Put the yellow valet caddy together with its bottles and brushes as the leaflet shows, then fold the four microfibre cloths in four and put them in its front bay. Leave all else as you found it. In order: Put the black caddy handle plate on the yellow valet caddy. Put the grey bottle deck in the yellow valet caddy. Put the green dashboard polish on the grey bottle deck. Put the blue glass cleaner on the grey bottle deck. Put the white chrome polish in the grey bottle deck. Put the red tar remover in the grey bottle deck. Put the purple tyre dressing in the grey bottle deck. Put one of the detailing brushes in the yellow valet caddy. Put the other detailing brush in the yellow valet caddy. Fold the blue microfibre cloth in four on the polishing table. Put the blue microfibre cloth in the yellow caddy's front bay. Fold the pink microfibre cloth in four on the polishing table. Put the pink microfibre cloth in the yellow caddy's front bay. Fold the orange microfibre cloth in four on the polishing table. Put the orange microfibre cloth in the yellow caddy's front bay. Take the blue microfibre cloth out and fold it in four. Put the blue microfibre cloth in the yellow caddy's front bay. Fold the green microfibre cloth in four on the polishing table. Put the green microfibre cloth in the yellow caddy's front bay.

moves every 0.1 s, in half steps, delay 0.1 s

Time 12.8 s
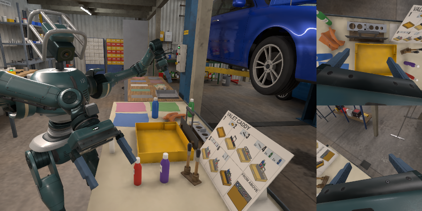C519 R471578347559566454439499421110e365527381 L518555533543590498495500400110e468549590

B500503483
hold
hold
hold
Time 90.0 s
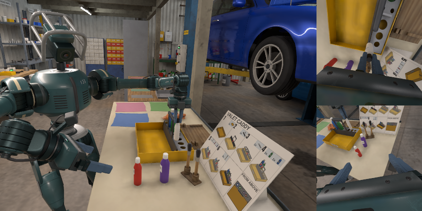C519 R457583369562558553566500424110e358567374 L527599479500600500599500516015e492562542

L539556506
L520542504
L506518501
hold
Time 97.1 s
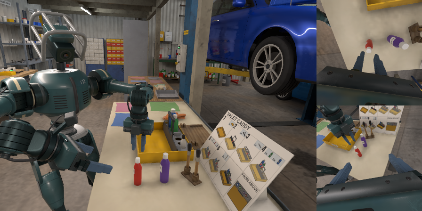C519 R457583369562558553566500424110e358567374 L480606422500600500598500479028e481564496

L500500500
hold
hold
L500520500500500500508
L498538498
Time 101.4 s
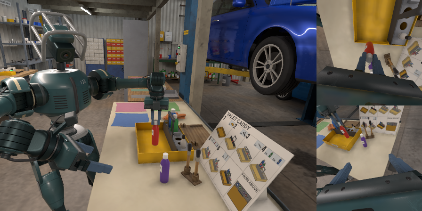C519 R457583369562558553566500424110e358567374 L498595464500600499600500501018e492560537

L540494566500484500500
L546494562500486500500
L553496553500490500500
L564498542500494500500
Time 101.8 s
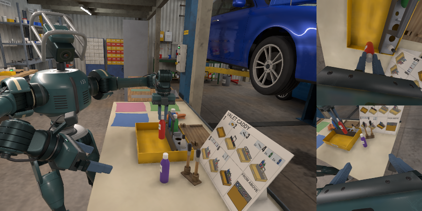C519 R457583369562558553566500424110e358567374 L507594478500600499599500513018e491560549

L570500536
L571500531
L571502529
L569512526
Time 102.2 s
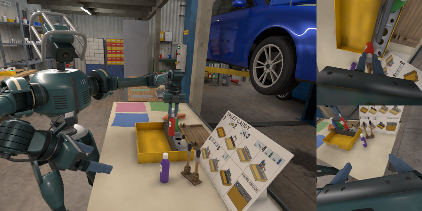C519 R457583369562558553566500424110e358567374 L521594486500600499599500516018e491560552

L562528522
L540552516
L519564508
L504544502
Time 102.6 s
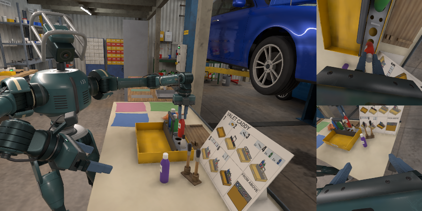C519 R457583369562558553566500424110e358567374 L533599491500600500599500515018e491562551

L500516500
hold
hold
hold
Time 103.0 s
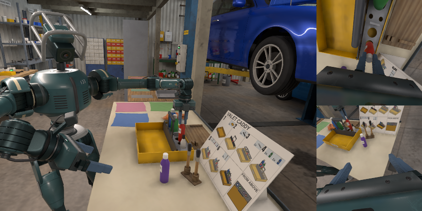C519 R457583369562558553566500424110e358567374 L534605491500600500599500515018e491564552

L500502500
L500506500
L500512500
L500512500
L500512500
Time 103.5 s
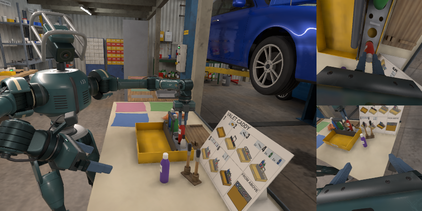C519 R457583369562558553566500424110e358567374 L534607491500600500599500515018e491565552

L500510500
L500512502
L498512502
L498512500
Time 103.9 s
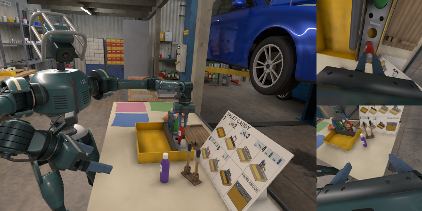C519 R457583369562558553566500424110e358567374 L534609491500600500599500515018e491566552

L500510498
L500510500
L500512500
L500512500
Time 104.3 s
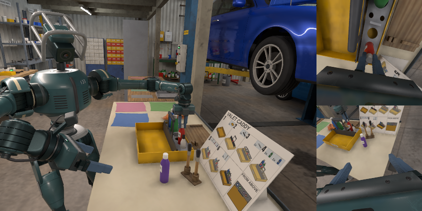C519 R457583369562558553566500424110e358567374 L534612491500600500599500515018e491567552

L500512500
L500510500
L500512500
L500510500
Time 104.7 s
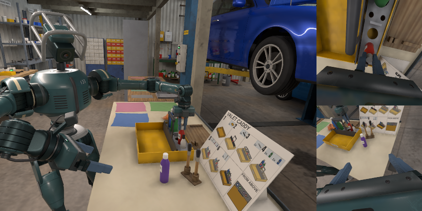C519 R457583369562558553566500424110e358567374 L534614491500600500599500515018e491567553

L500512500
L500510500
L500512500e498496504
L500512500
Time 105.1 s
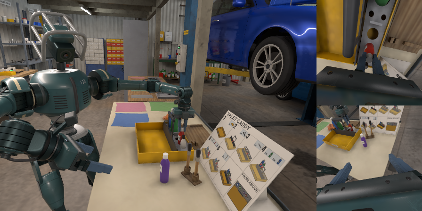C519 R457583369562558553566500424110e358567374 L534617491500600500599500515018e491568553

L500510500
L500510500
L500510500
L500512500
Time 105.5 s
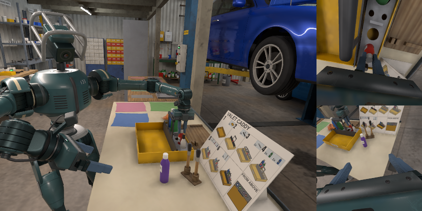C519 R457583369562558553566500424110e358567374 L534619491500600500599500515018e491568553

L500510500
L500500500
hold
hold
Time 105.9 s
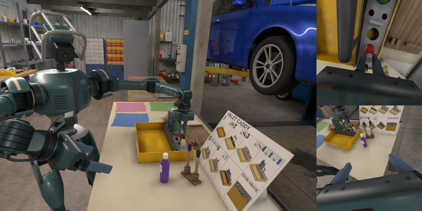C519 R457583369562558553566500424110e358567374 L534620491500600500599500515018e491569553

hold
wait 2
L500500500500500500512
hold
hold
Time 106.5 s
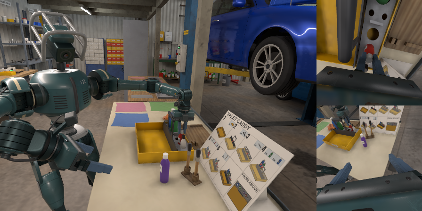C519 R457583369562558553566500424110e358567374 L534620491500600500599500515023e491569553

L500500502
hold
hold
hold
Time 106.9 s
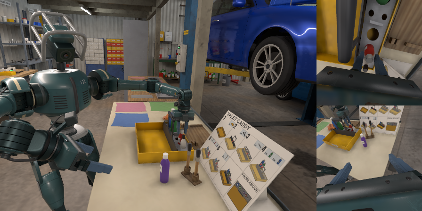C519 R457583369562558553566500424110e358567374 L534620491500600500599500515030e491569553

hold
L500464500
L500430498500498500500
L495414488500494500500
L492420479502488500500
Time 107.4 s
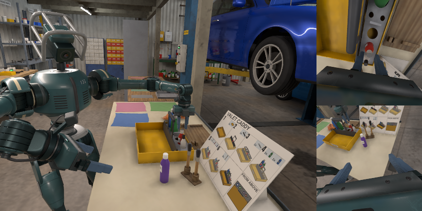C519 R457583369562558553566500424110e358567374 L534611491500600499599500516030e491566553

L487428465502482500500
L481440452500476502500
L476464442500472502500
L476490436500468500500
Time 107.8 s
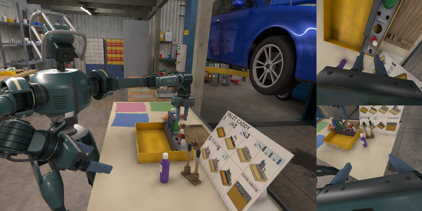C519 R457583369562558553566500424110e358567374 L530597483500600500595500530030e492561546

L476504432502468500500
L476506432500468500500
L476504432500468500500
L476504432500466500500
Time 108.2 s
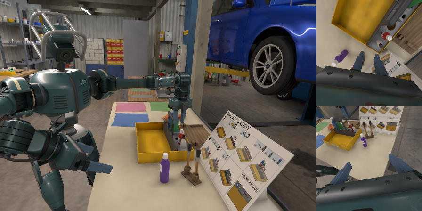C519 R457583369562558553566500424110e358567374 L525597469500600500586500552030e492560535

L476504432500466500500
L476504432500468500500
L476504434500468500500
L476504434500468500500
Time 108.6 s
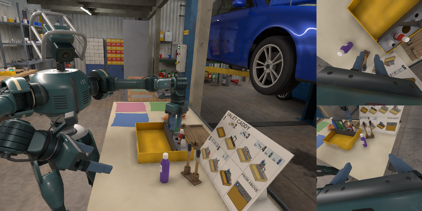C519 R457583369562558553566500424110e358567374 L520597455500600500571500570030e491559524

L476504432500466500500
L476504432500468498500
L476510432500470498500
L476518434500472500500
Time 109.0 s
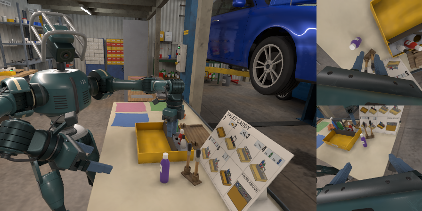C519 R457583369562558553566500424110e358567374 L515598441500600500553500585030e488559511

L472532434500474500500
L472540438500480500500
L482530461500488500500
hold
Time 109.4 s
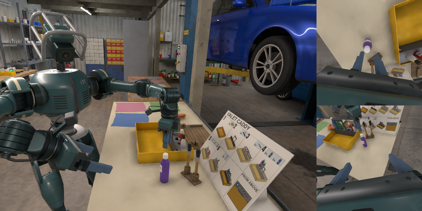C519 R457583369562558553566500424110e358567374 L509605428500600500538500593030e482561498

hold
hold
hold
L500516500500500500508
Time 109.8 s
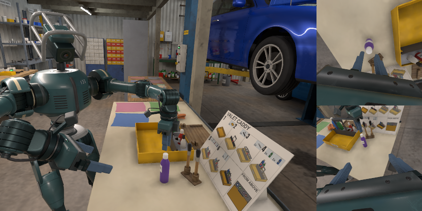C519 R457583369562558553566500424110e358567374 L509605428500600500537500593030e481561496

L500534502
L500544502500502500500
L500540502
L500540500
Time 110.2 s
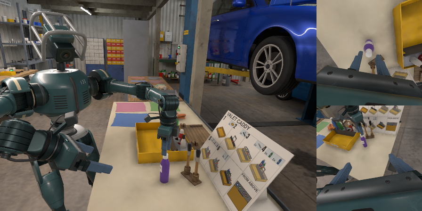C519 R457583369562558553566500424110e358567374 L509612428500600500537500593038e481564497

L500538500
L498526500
hold
hold
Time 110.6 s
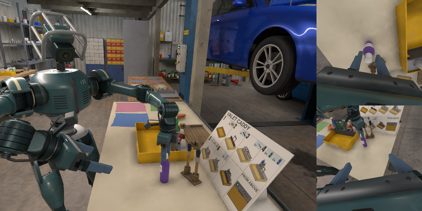C519 R457583369562558553566500424110e358567374 L509619428500600500537500593038e482568497

hold
L502500500500500500493
hold
L500500500500500500493
L498498500500500500493
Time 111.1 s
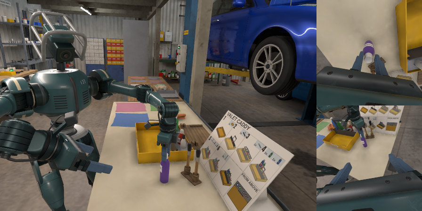C519 R457583369562558553566500424110e358567374 L509619428500600500537500593031e482568498

L500498500500500500493
L500500500500500500493
hold
hold
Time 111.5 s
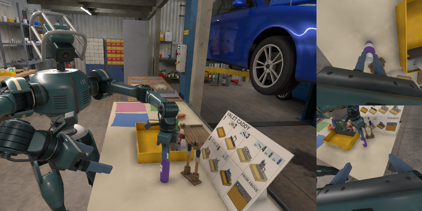C519 R457583369562558553566500424110e358567374 L509618428500600500537500593022e482568498

L500500500500500500493
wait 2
L500474502
L501446508
L504434520498496500500
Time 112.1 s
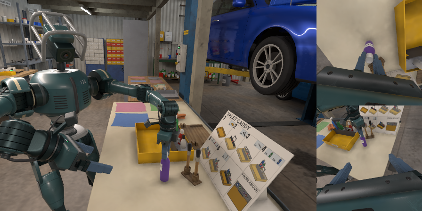C519 R458583369562558553566500424110e358567374 L509615428500600500537500593022e482567498

L505444534498494500500
L506450544500492500500
L507454548500490500500
L507454550500490500500
